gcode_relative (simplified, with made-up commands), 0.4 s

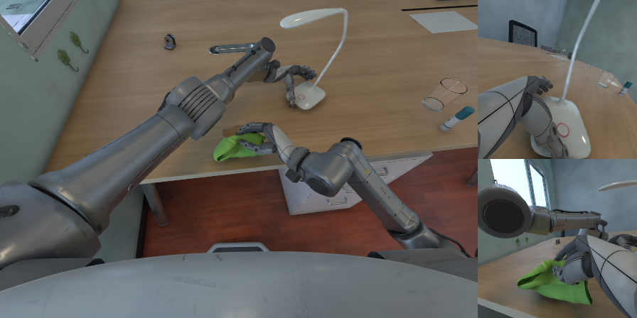R 443 -22 76, 19 79 -58, 91 7 40, 2, tips 20 59 129, 25 82 136, 7 73 143, -12 68 133. L 719 -267 26, -42 -68 -59, -81 58 -9, 104, tips 6 32 121, 25 -135 120, 7 -135 120, -11 -135 116. Camera 123 -4 526, 52 -1 -86, -2 -100 0

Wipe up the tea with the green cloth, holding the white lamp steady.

T1 G91 G1 X10.2 Y2.6 Z-24.2 A0.1 B0.0 C-0.9 S0.0
T2 M100 (thumb) -0.8 -6.2 2.8
T2 M100 (index) 0.0 5.8 2.6
T2 M100 (middle) -0.1 4.0 1.7
T2 M100 (ring) 0.1 7.4 5.6
